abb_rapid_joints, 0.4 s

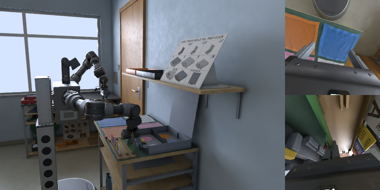R joints 108 83 -115 104 -70 28 27, 393 -469 827, 2 50 -86, -100 5 0, 2. L joints 141 13 -119 129 -46 30 -154, 373 102 986, 0 0 -100, 0 100 0, 110. Torso joints 617. Base. Camera -53 -1699 1381, 40 90 -17, 91 -40 1
T_ROB_R: MoveAbsJ [108.4,82.7,-115.4,104.1,-69.6,28.0,27.0], vmax, fine, tool0;
T_ROB_R: g_MoveTo 2.0;
T_ROB_L: MoveAbsJ [141.4,12.7,-118.6,129.5,-46.4,29.6,-154.4], vmax, fine, tool0;
T_ROB_L: g_MoveTo 110.0;
Set_torso [616.8];
Set_base [0.0,0.0,0.0];

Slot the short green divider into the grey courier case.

T_ROB_R: MoveAbsJ [113.8,82.9,-110.1,105.0,-79.0,31.0,28.5], vmax, fine, tool0;
T_ROB_R: g_MoveTo 3.0;
Set_base [0.1,0.0,0.0];
